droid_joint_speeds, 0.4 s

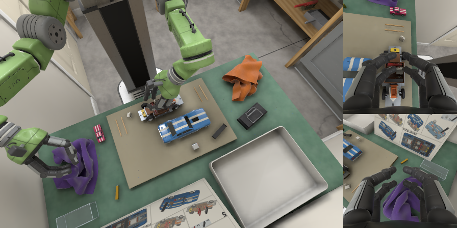R joints 35 -27 89 46 78 -106 61, 555 -313 150, 61 43 -67, 57 -82 0, 13, tips 18 -14 147, 18 14 146, -18 14 146, -18 -15 146. L joints -10 -27 84 49 84 -129 68, 441 -16 94, -10 -59 -80, -99 0 12, 14, tips 18 15 147, 18 -15 147, -18 -15 146, -18 16 147. Torso joints 732. Base. Camera 709 -37 643, -33 11 -94, 40 91 -3

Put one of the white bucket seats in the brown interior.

[0.00, -0.03, 0.05, -0.08, -0.03, 0.06, -0.07, 0.90, 0.000, 0.000, 0.000, 0.000, 0.000, 0.000, 0.000, 0.000, 0.000, 0.000, 0.000, 0.000, 0.01, 0.00, -0.13, 0.01, -0.10, 0.17, -0.17, 0.89, 0.000, 0.000, 0.000, 0.000, 0.000, 0.000, 0.000, 0.000, 0.000, 0.000, -0.002, 0.001, 0.013, 0.000, 0.000, 0.000]
